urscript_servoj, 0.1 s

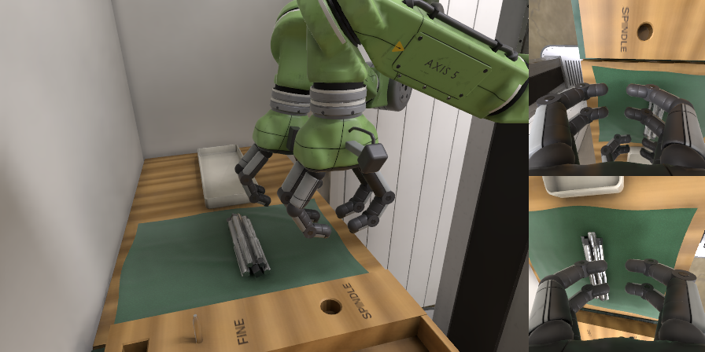R joints -36 -11 52 76 121 138 -19, 447 37 54, 20 0 -98, -98 -1 -20, 22, tips 18 -19 130, 18 19 131, -18 19 130, -18 -18 130. L joints -6 -41 83 73 115 154 -59, 399 167 75, 0 0 -100, 100 0 0, 22, tips 18 19 131, 18 -19 130, -18 -19 130, -18 19 130. Torso joints 694. Base. Camera 554 516 314, -18 -90 -40, -98 21 -5
servoj([-0.6363, -0.1996, 0.9162, 1.3335, 2.1057, 2.4048, -0.3357]) # right
rq_move(211) # right
set_thumb([0.018, -0.019, 0.130]) # right
set_index([0.018, 0.019, 0.131]) # right
set_middle([-0.018, 0.019, 0.130]) # right
set_ring([-0.018, -0.018, 0.130]) # right
servoj([-0.0985, -0.7184, 1.4418, 1.2821, 2.0064, 2.6803, -1.0314]) # left
rq_move(210) # left
set_thumb([0.018, 0.019, 0.131]) # left
set_index([0.018, -0.019, 0.130]) # left
set_middle([-0.018, -0.019, 0.130]) # left
set_ring([-0.018, 0.019, 0.130]) # left
set_torso([0.694])
set_base([0.000, 0.000, 0.0000])

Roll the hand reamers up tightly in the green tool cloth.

servoj([-0.5868, -0.2975, 1.0040, 1.3324, 2.0151, 2.6333, -0.5223]) # right
set_index([0.018, 0.019, 0.130]) # right
servoj([-0.1484, -0.7155, 1.3475, 1.3274, 2.1079, 2.5643, -0.8826]) # left
set_index([0.018, -0.020, 0.131]) # left
set_middle([-0.018, -0.020, 0.131]) # left
set_ring([-0.018, 0.020, 0.131]) # left
set_base([0.000, 0.000, 0.0003])
